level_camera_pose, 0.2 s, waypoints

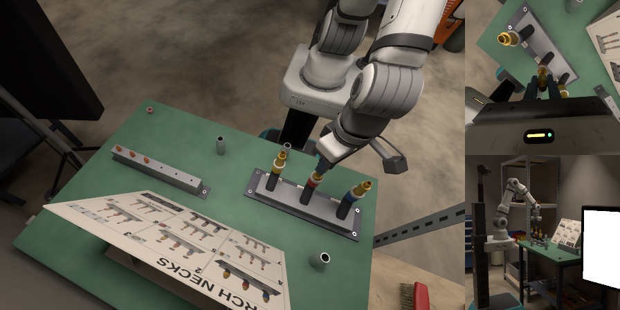R 221 434 245, 0 100 0, -86 0 -52, 20. Base. Camera 609, 1 84 54, 100 -1 0
R555608311500600500414500448020 B500500500

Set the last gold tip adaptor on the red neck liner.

R555610311500600500414500448000
